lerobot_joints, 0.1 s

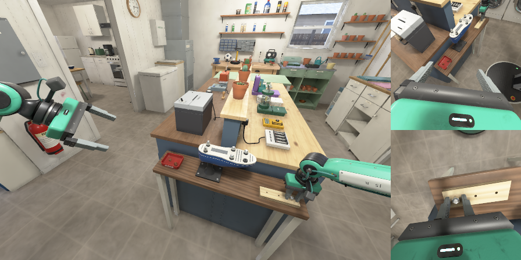R joints 100 62 -122 106 -92 66 -125, 532 -377 31, 0 0 -100, 20 98 0, 29. L joints 36 86 -9 124 118 -67 137, 470 323 373, 41 -64 -65, -91 -26 -32, 110. Torso joints 588. Base. Camera 142 10 618, 83 9 -55, 11 -99 0
{"right_j1.pos": 99.8, "right_j2.pos": 61.9, "right_j3.pos": -122.5, "right_j4.pos": 106.4, "right_j5.pos": -92.4, "right_j6.pos": 66.1, "right_j7.pos": -124.6, "right_grip.pos": 27, "left_j1.pos": 36.4, "left_j2.pos": 85.7, "left_j3.pos": -9.3, "left_j4.pos": 123.8, "left_j5.pos": 118.4, "left_j6.pos": -67.1, "left_j7.pos": 136.6, "left_grip.pos": 100, "t1.pos": 588.0, "forward.pos": 0.0, "left.pos": 0.0, "turn_left.pos": 0.0}

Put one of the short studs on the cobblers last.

{"right_j1.pos": 99.8, "right_j2.pos": 61.9, "right_j3.pos": -122.4, "right_j4.pos": 106.4, "right_j5.pos": -92.4, "right_j6.pos": 66.1, "right_j7.pos": -124.6, "right_grip.pos": 0, "left_j1.pos": 36.4, "left_j2.pos": 85.7, "left_j3.pos": -9.3, "left_j4.pos": 123.8, "left_j5.pos": 118.4, "left_j6.pos": -67.1, "left_j7.pos": 136.6, "left_grip.pos": 100, "t1.pos": 588.0, "forward.pos": 0.1, "left.pos": 0.2, "turn_left.pos": 0.0}
